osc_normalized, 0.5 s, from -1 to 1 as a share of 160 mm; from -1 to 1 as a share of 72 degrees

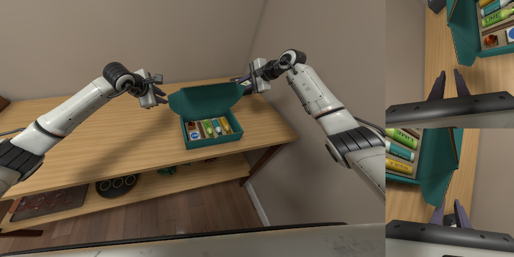R 711 -265 134, 56 38 -74, 77 11 63, 27. L 651 94 137, 61 -30 -73, -79 -21 -57, 26. Base. Head -4 50. Camera 147 -5 507, 64 -5 -77, -7 -100 0

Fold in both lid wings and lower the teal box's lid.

[0.000, 0.000, 0.000, 0.000, 0.000, 0.000, 0.58, 0.047, -0.081, -0.010, 0.092, -0.027, -0.016, 0.60, 0.000, 0.000, 0.000, 0.000, 0.000]
